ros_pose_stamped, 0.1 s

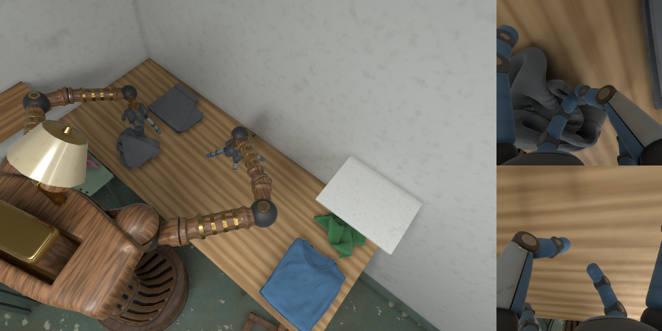R 702 -333 966, 11 10 -99, -92 -37 -14, 44, tips 0 -32 179, 146 0 157, -1 32 179, -143 0 160. L 719 283 868, 0 0 -100, 100 6 0, 0, tips 0 4 178, 116 0 177, -1 -15 176, -116 0 177. Base. Camera -144 -686 2520, 47 15 -87, 40 -91 6
right_pose: {position: {x: 0.7020, y: -0.3329, z: 0.9657}, orientation: {x: -0.827, y: 0.557, z: -0.015, w: 0.072}}
right_gripper: {position: 0.0444}
right_thumb: {thumb_x: 0.0000, thumb_y: -0.0320, thumb_z: 0.1790}
right_index: {index_x: 0.1462, index_y: 0.0000, index_z: 0.1574}
right_middle: {middle_x: -0.0006, middle_y: 0.0319, middle_z: 0.1792}
right_ring: {ring_x: -0.1434, ring_y: 0.0000, ring_z: 0.1599}
left_pose: {position: {x: 0.7188, y: 0.2830, z: 0.8681}, orientation: {x: -0.687, y: -0.727, z: 0.002, w: 0.000}}
left_gripper: {position: 0.0000}
left_thumb: {thumb_x: 0.0000, thumb_y: 0.0035, thumb_z: 0.1781}
left_index: {index_x: 0.1157, index_y: 0.0000, index_z: 0.1771}
left_middle: {middle_x: -0.0008, middle_y: -0.0154, middle_z: 0.1764}
left_ring: {ring_x: -0.1157, ring_y: -0.0001, ring_z: 0.1769}
base: {forward: 0.0000, left: 0.0000, turn_left: 0.000}

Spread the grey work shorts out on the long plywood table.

right_pose: {position: {x: 0.7023, y: -0.3330, z: 0.9653}, orientation: {x: -0.827, y: 0.557, z: -0.015, w: 0.073}}
right_gripper: {position: 0.0443}
right_thumb: {thumb_x: 0.0000, thumb_y: -0.0322, thumb_z: 0.1791}
right_middle: {middle_x: -0.0005, middle_y: 0.0318, middle_z: 0.1792}
right_ring: {ring_x: -0.1470, ring_y: 0.0000, ring_z: 0.1565}
left_pose: {position: {x: 0.7244, y: 0.2785, z: 0.8792}, orientation: {x: -0.693, y: -0.721, z: 0.001, w: 0.001}}
left_thumb: {thumb_x: 0.0000, thumb_y: -0.0259, thumb_z: 0.1549}
left_index: {index_x: 0.1155, index_y: 0.0000, index_z: 0.1772}
left_middle: {middle_x: 0.0003, middle_y: 0.0233, middle_z: 0.1469}
left_ring: {ring_x: -0.1153, ring_y: -0.0001, ring_z: 0.1771}
base: {forward: 0.0000, left: 0.0001, turn_left: 0.000}
